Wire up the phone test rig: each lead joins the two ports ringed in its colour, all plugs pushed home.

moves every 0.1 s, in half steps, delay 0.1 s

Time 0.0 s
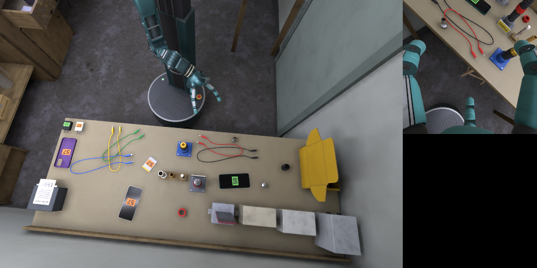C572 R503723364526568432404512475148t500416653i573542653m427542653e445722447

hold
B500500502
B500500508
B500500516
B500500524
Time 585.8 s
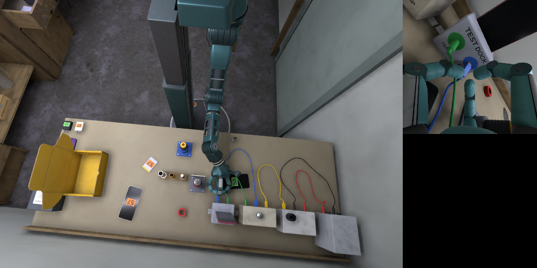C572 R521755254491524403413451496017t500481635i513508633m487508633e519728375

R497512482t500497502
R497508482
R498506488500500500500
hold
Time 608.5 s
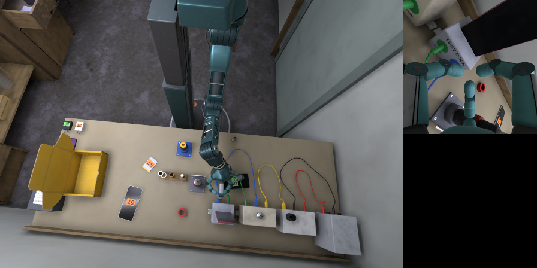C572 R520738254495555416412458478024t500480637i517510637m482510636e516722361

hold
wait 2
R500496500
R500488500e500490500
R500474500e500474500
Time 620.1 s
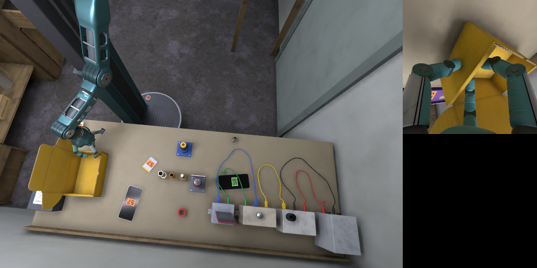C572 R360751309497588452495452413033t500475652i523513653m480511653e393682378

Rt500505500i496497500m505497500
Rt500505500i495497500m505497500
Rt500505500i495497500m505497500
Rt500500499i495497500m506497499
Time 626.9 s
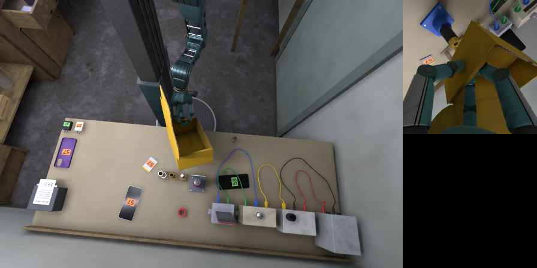C572 R485717336508560420528422444007t500480653i507504652m494504652e502689432

B572501510
B570500509
B568500509
B565501510
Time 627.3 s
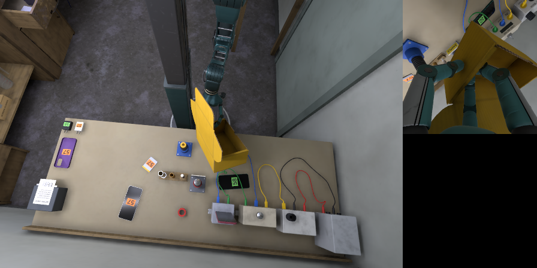C572 R519717333510560420529422445007t500480653i507504652m494504652e533689430

B561501510
B557500507
B552500506
B547500507
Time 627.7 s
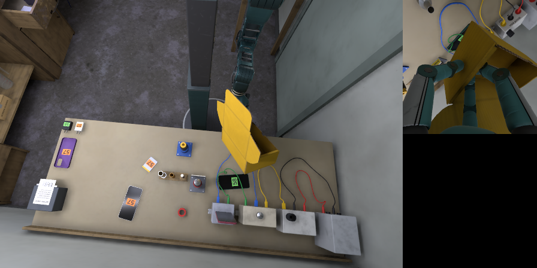C572 R547717331512560421531422446007t500480653i507504652m494504652e559689429

B542500507
B536500505
B529500505
B523500503
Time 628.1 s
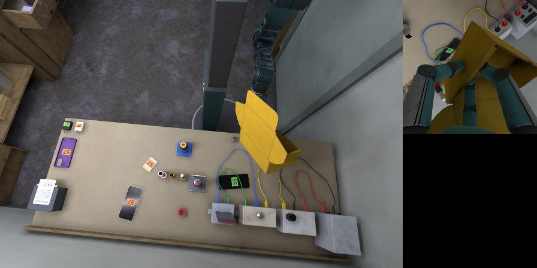C572 R567717331514560421532422447007t500480653i507504652m494504652e577689429

B516500502
B509500501
hold
hold
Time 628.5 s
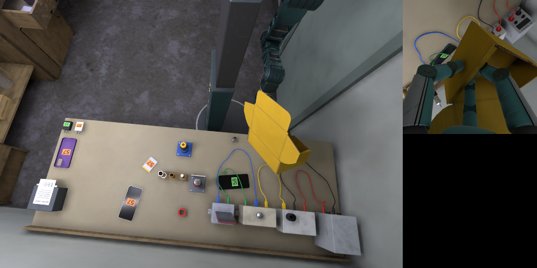C572 R575717331514560421532422447007t500480653i507504652m494504652e584689429

hold
hold
hold
R512502496500502498500
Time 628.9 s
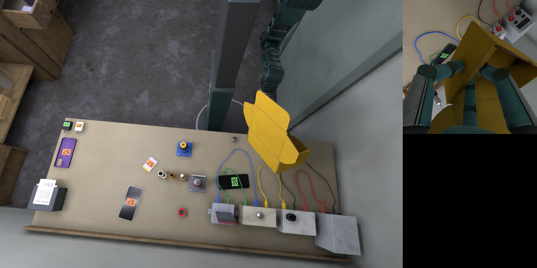C572 R574717331514560421532422447007t500480653i507504652m494504652e584689429

R524506487502506494500
R541512477506512488500
R557518468507516484500
R569522462507518482500
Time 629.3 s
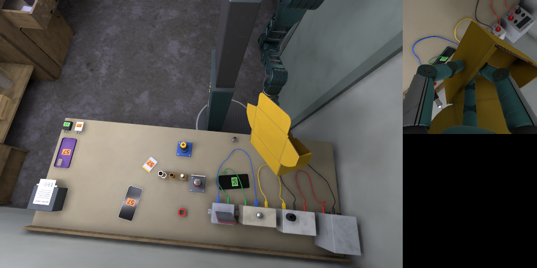C572 R580718328513560421526421444007t500480653i507504652m494504652e580690426

R577522459507520480500
R579522459509520480500
R577522461509520480500
R577524461509520478500
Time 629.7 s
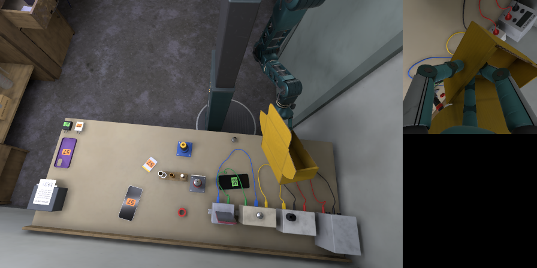C572 R596723320511564424506423436007t500480653i507504652m494504652e576693414

R577524463507520478500
R579524469507520480500
R579526473509518482500
R581528479516510491500
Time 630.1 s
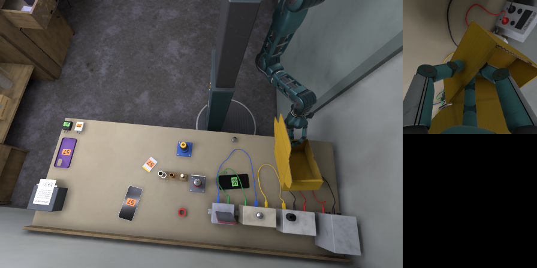C572 R612729312509567426484428432007t500480653i507504652m494504652e579694401

R581528483522500503500
R584528489526496509500
R584530495528496513500
R584532501528494513500
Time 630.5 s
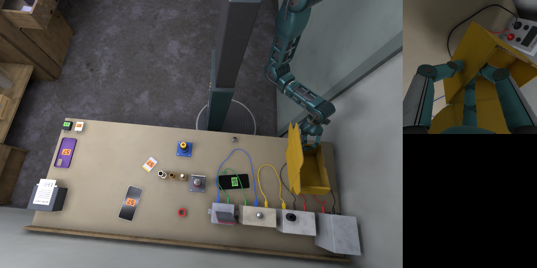C572 R630736309506577437481439423007t500480653i507504652m494504652e588692386

R582532505528494511500
R574528505524496511500
R564524504522496509500
R546518504516496507500
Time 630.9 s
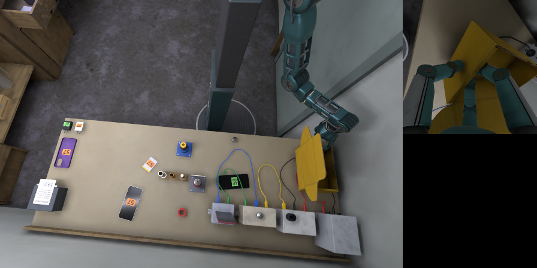C572 R648743310500589454489454412007t500480653i507504652m494504652e603685372

R526510503510498504500
R512504502
hold
hold
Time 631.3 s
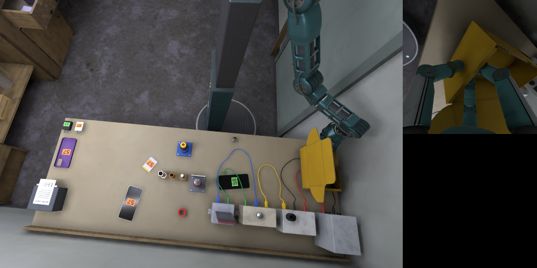C572 R655746311497592462492462408007t500480653i507504652m494504652e611679365

hold
R500508500500500504500
R502516500498500506500
R504520500498500506500
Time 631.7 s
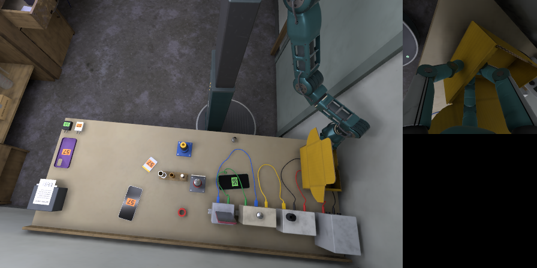C572 R655746311496592462492462408007t500480653i507504652m494504652e611679365

R504520500498500504500
R504516500
R500512502
R500506500
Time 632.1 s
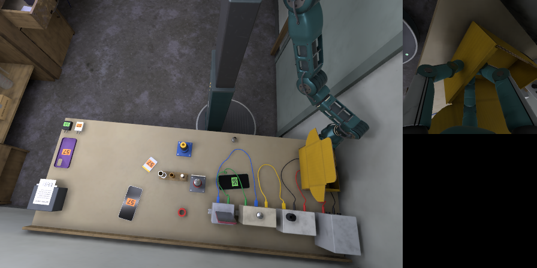C572 R655751311494592461493461408007t500480653i507504652m494504652e613677364

hold
R500500500
hold
Rt500508497
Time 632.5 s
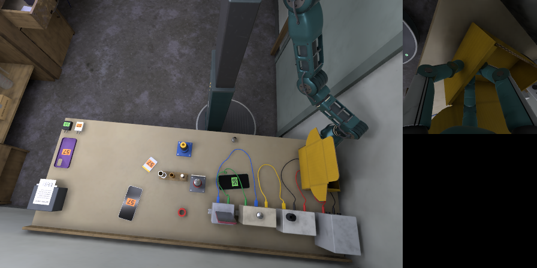C572 R655751311494592461493460408007t500480653i507504652m494504652e614677364

Rt500502498i500500498m501500498
Rt500490500i515509501m485509501
Rt500483500i525515501m474515501
Rt500483500i525514501m474515501
R500500500500502500500t500490500i515509500m484509500
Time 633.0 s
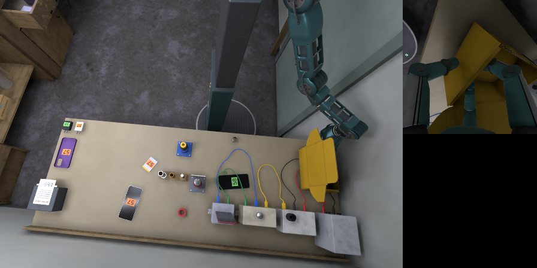C572 R655751311494592461493460408041t500467653i523513653m477513653e614677364

hold
R500500500
R500498500
R500490500
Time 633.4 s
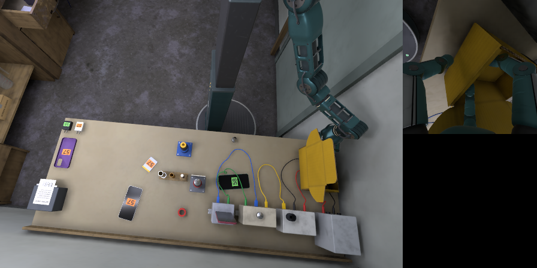C572 R655751311493592461493461408061t500461652i533519652m466519653e614677364

R502482500500498500500
R502474500498498500500
R504468500494500500500
R506462500488500502500
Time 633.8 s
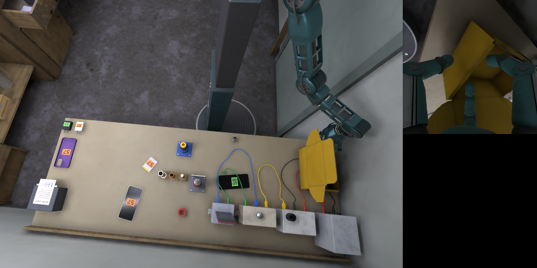C572 R656747311494591460493459409061t500461652i533519652m466519653e613678365

R508460502482500503500
R508460502480500503500
R508464504480500501500
R506478512480500495500
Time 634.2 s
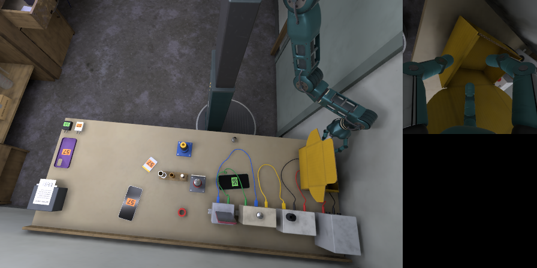C572 R657738310493585449494448415061t500461652i533519652m466519653e612680369

R503494528478500487500
R502502556475500479500
R505504582477500475500
R501504596481494481500
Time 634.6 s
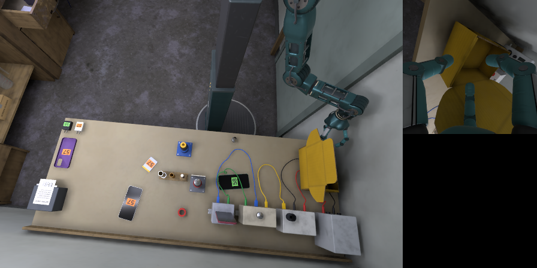C572 R658737319502576435487436424061t500461652i533519652m466519653e605687380

R493504596484486491500
R475506581486478504500
R456508564489472516500
R442508546489472522500
